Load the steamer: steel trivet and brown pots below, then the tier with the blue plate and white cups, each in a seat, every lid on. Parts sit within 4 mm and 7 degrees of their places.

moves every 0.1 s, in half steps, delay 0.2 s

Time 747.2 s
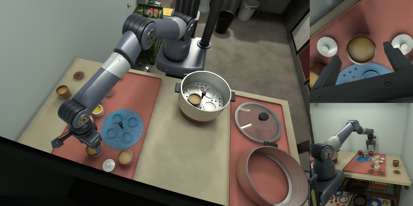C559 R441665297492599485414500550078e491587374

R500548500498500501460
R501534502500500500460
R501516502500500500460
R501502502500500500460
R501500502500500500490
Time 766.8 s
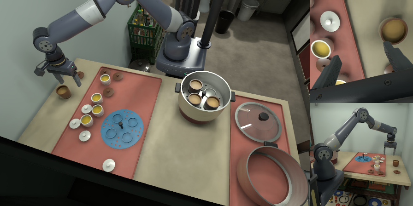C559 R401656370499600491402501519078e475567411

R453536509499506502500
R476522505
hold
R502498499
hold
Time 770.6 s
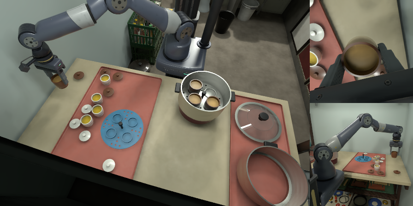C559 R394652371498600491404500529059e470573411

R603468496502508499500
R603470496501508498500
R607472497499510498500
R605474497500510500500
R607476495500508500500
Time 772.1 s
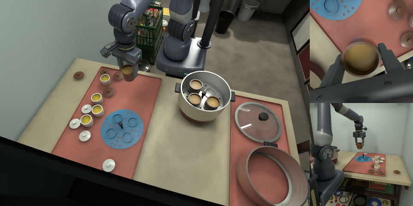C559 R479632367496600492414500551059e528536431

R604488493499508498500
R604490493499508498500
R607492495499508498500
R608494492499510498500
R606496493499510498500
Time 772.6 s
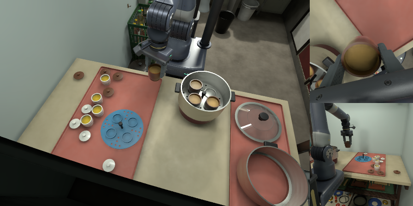C559 R508630366495600493418500558059e537535442

R604498491499508498500
R607498490500508500500
R606502491500508500500
R606506493499508498500
R606510493501508498500
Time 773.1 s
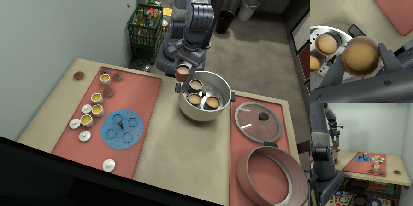C559 R537629364494600493424500565059e537535445

R604516491501508498500
R597528491499508498500
R583540493499508498500
R557554494499506498500
R526564495499504498500
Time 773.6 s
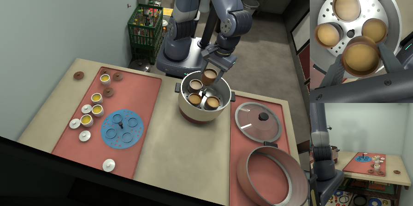C559 R564633363494600494429500570059e540535436

R508566498
R500556500
R498532501
hold
hold
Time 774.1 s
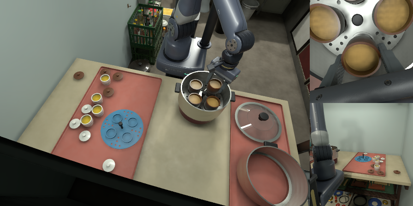C559 R572650362494600494431501573059e546537424

hold
hold
R498498499
R496500499
hold
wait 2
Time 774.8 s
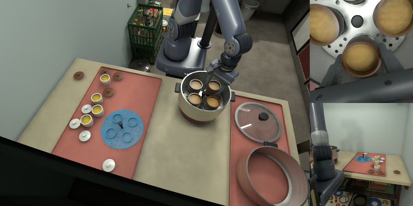C559 R572651362494600494431501573059e547537423

R499502502
R499508504502500499500
R499512502
R499514502
R499512502
R498508501499500498511
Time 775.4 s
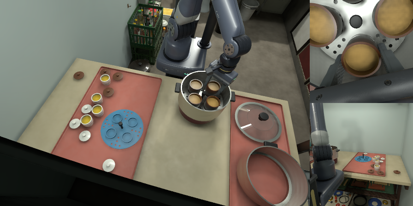C559 R572653362495600494431500573059e547538422

hold
hold
hold
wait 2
R498472501
R494444502
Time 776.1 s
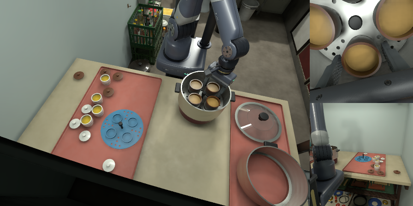C559 R572655362495600494431501573070e548538421

R478432504
R456430506
R430442509502500499500
R408456512
R396472513502500499500
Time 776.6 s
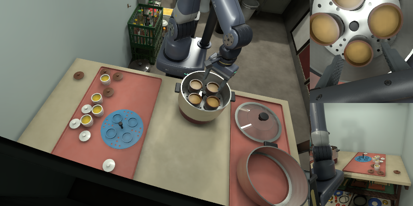C559 R567642363496600494431501573070e542536431

R392482514502500499500
R391492512502500499500
R393498512502500499461
R391504512
R390508515
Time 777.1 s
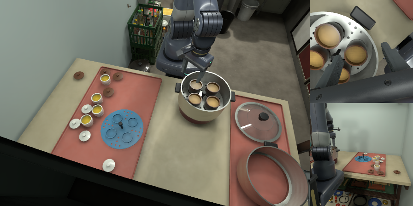C559 R541634366497600496431501573070e537535442

R390512515502500499500
R391514512
R393518512
R393520512502500501500
R391522512
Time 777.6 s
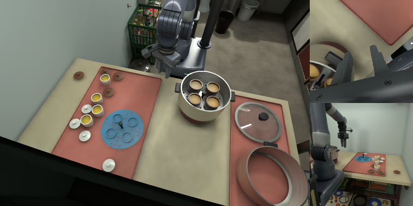C559 R511636369499600497431501573031e536535440

R393526512
R393530512502500499500
R395532511
R397534511
R397538511
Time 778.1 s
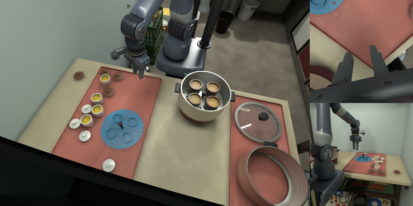C559 R483642373499600498431501573031e526537429

R401544511502500499500
R403550511
R409558509
R417564509
R443562506
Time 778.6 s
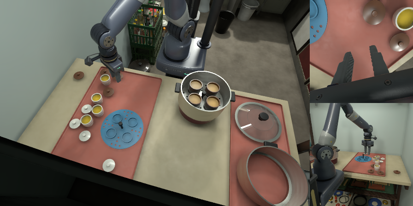C559 R456653375500600499431501573031e508543419

R468554503
R488534501502500501500
hold
R502500499500500500500
hold
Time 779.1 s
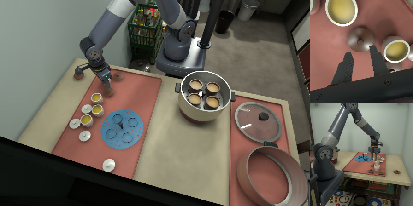C559 R442667377500600500431500573031e494552413

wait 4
R502500501
hold
hold
R501498502
hold
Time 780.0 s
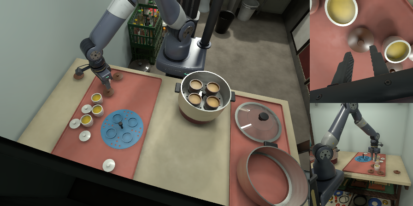C559 R442668377500600500431500573031e494552412

R500510500
R497528497
R495546497
R498554499
R500546500500500500468
R502524499
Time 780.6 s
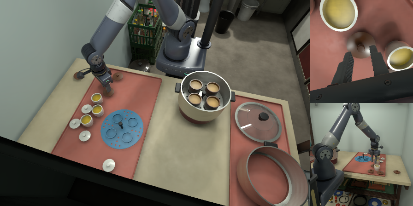C559 R442675376500600500431500573031e491555410

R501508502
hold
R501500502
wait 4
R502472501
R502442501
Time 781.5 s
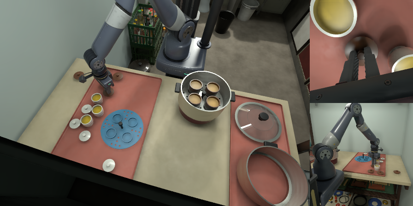C559 R442680376500600500431500573013e487558408

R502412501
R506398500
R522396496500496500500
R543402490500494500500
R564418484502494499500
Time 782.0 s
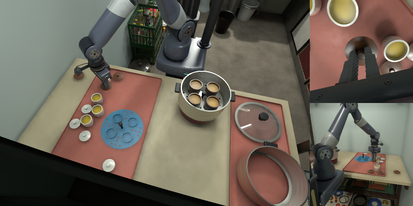C559 R442663376500600500431500573014e496550414

R581428479502494499500
R591442476499492498500
R597450475499492498500
R598458472500494500500
R600466472500494500500
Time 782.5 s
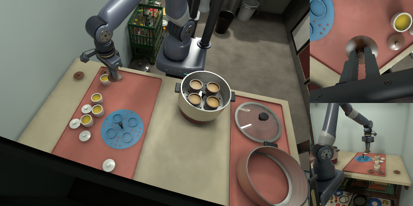C559 R460641372500600501427500568014e514540421

R602472471499494498500
R606474470499492498500
R604480471499492498500
R604484472499494498500
R606488470499494498500
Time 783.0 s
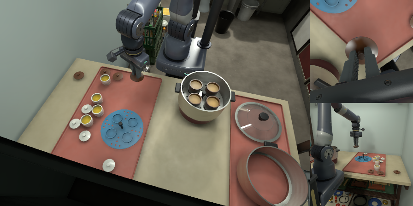C559 R488632364500600501423499563014e528537428

R607490467500492500500
R605496468500492500500
R606502470499494498500
R605510468499494498500
R603516469499494498500
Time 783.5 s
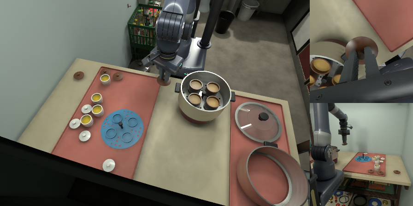C559 R517629356499600501418499558014e534536431

R600530470499494498500
R592542472498492499500
R565552480
R536552488499496498500
R513534494
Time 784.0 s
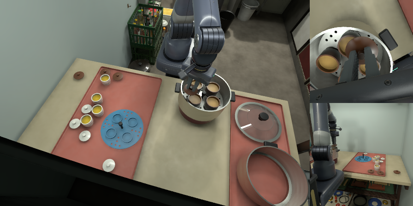C559 R544635348500600501415499553014e539537423

hold
hold
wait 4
R498500501
hold
hold
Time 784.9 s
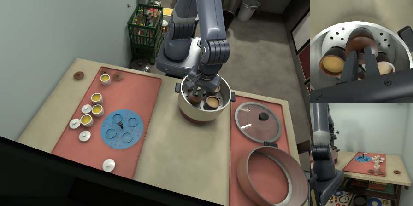C559 R549642347500600501414500551014e540538417

hold
R498502501
R498508501501500498500
R498512501
R498514501
R498512501
R498508501500500500511
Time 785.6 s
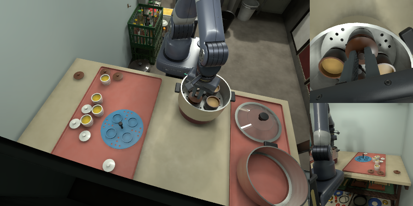C559 R549644346501600501414501551014e540539416

hold
hold
R499500502
hold
hold
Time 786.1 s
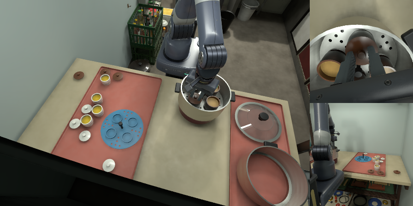C559 R549646346501600501414500551025e540539415

R493480504
R484460509
R463458523
R442470537
R424486548
R413498552
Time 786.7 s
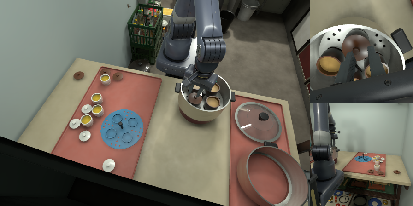C559 R545640349501600501414501551025e539538420

R410506555
R410512555501500502507
R411516554
R411520554
R411522554
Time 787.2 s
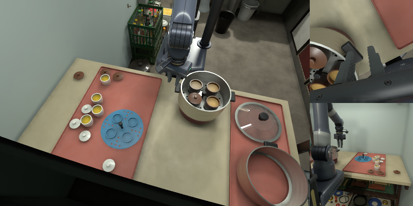C559 R522640362502600501414501551027e535536432

R413524554
R411526554
R413526552
R415528551
R413532552
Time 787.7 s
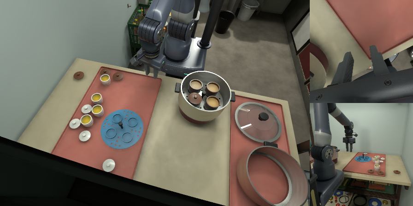C559 R498646377501600501414501551032e532536434

R415532551499500502500
R413534552
R415534551
R414538549
R418540548
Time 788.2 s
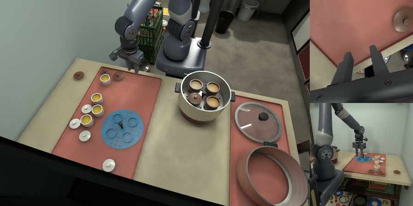C559 R475654391501600500414500551032e522537430

R422542547
R438540536
R457534523
R478520510
hold
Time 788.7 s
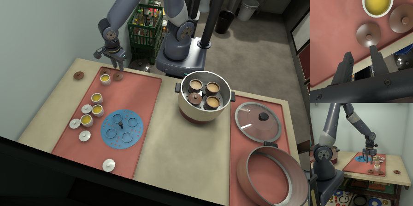C559 R454665403500600500414500551032e504542427

hold
hold
hold
hold
R502500499
hold
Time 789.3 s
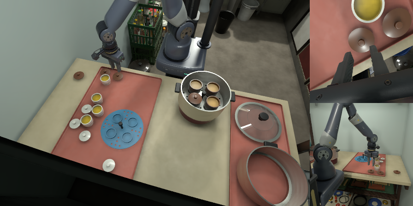C559 R452667405500600500414500551032e501544426

hold
hold
R496506499
R493516498
R495528497
R498538499
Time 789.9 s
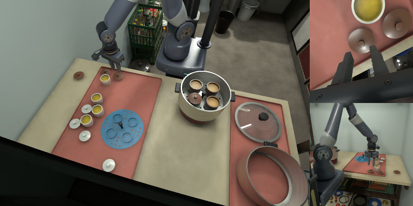C559 R451668404500600500414500551032e501544426

R500544500
R501542502500500500468
R502526499
R500512500
hold
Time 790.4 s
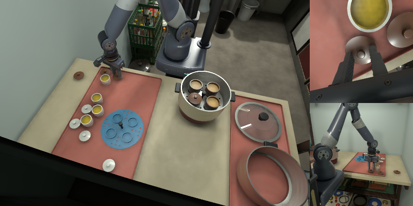C559 R451678404500600501414500551029e493549423

hold
hold
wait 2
R501476502
R502446501
R502422501
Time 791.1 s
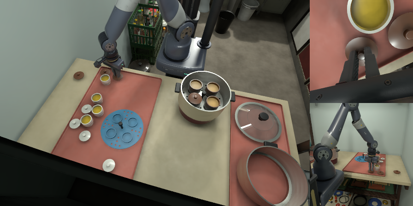C559 R451679404500600501414500551013e492549422

R504412499
R515420496
R530436489500498500500
R553444481
R571444473500496500500
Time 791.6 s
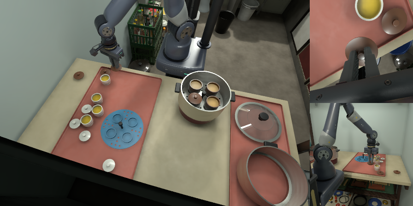C559 R453659403500600500414499551013e506542428

R583448470
R587450469499496498500
R588454467
R588458467499496498500
R590462466
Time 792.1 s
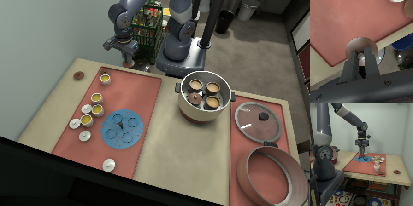C559 R473645396499600500413499548013e526536435

R592462466500496500500
R592466466
R593466463499496498500
R593470463
R593474463499498498500
